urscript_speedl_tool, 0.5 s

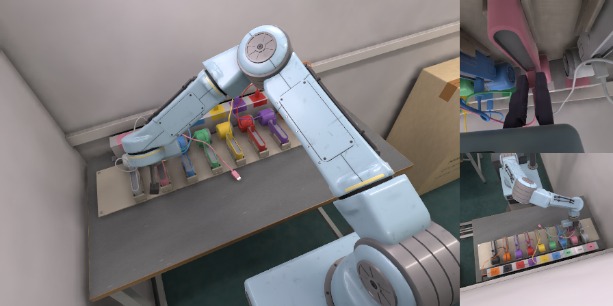R -266 566 510, -21 82 53, -93 0 -36, 11. Base. Camera 640, -6 73 68, 100 8 0

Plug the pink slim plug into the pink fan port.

speedl(in_tool([0.003, 0.000, 0.004, 0.00, 0.00, 0.00]), a=5)
rq_move(163)
set_base([0.000, 0.000, 0.000])
